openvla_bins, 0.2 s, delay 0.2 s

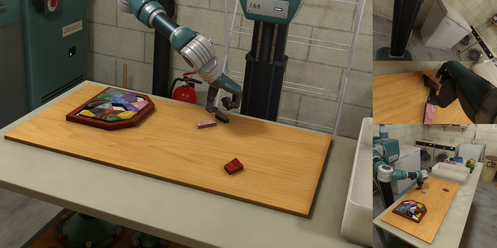R 102 -33 1529, -7 90 43, 88 -14 45, 17, tips 17 25 107, 17 69 108, 6 44 75, -10 40 66, -22 39 60. Base. Camera 656, 7 -90 -43

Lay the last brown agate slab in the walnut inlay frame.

128 129 128 128 128 128 45 128 128 128 128 128 128 128 128 128 128 128 128 128 128 128 128 128 128
